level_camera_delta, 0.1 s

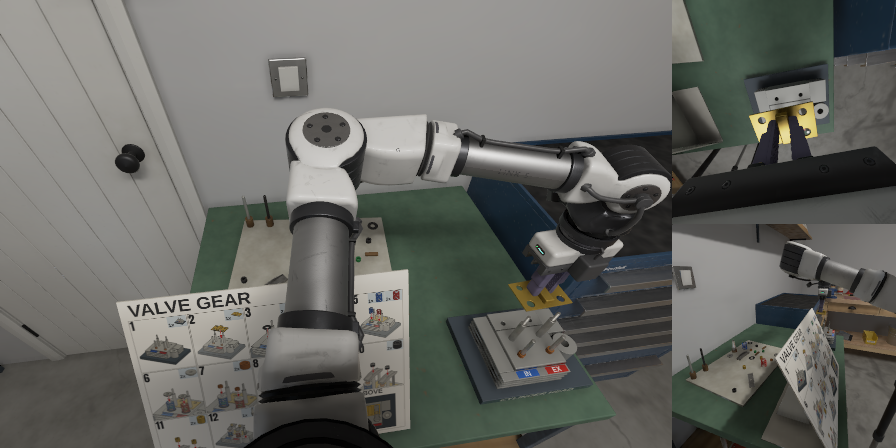R 348 457 315, 0 100 0, 98 0 19, 15. Base. Camera 658, 0 70 71, 100 0 0

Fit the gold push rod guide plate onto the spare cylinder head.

R514511493500506500494 B500500500
